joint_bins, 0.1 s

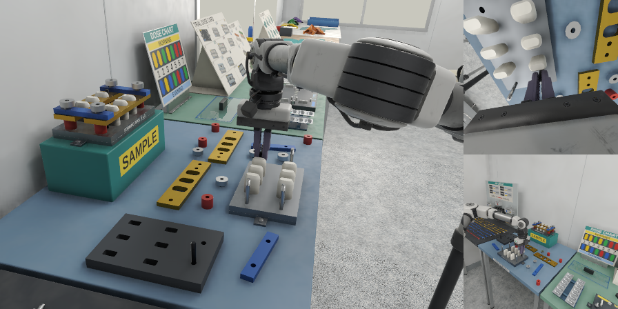R joints -49 107 89 121 75 83 -156, 641 -87 59, 0 1 -100, 100 -8 0, 7. Torso joints 596. Base. Camera 596 683 429, 13 -89 -44, -99 -16 4

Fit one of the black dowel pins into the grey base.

129 128 129 128 129 128 128 0 128 128 128 128
